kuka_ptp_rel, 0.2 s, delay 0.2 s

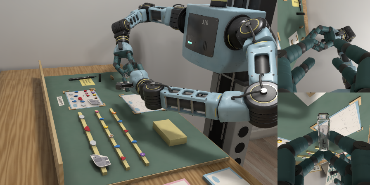R joints 95 85 -106 133 -71 50 71, 364 -163 99, 10 63 -77, -84 46 27, 8, tips 19 -12 131, 19 12 131, -19 6 130, -19 -6 130. L joints 43 53 -69 111 -22 35 -102, 400 -16 142, 1 -100 0, 0 0 100, 30, tips 19 23 131, 19 -23 131, -19 -23 131, -19 23 131. Torso joints 632. Base. Camera 737 875 451, -36 -85 -37, -93 37 5

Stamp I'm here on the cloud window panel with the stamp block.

R: PTP_REL {A1 -4.14, A2 -1.73, A3 0.02, A4 -2.61, A5 15.69, A6 -6.37, A7 -4.29}
R: GRIP(0.0)
L: PTP_REL {A1 0.01, A2 -0.02, A3 0.00, A4 -0.05, A5 0.01, A6 0.03, A7 0.00}
L: GRIP(30.2)
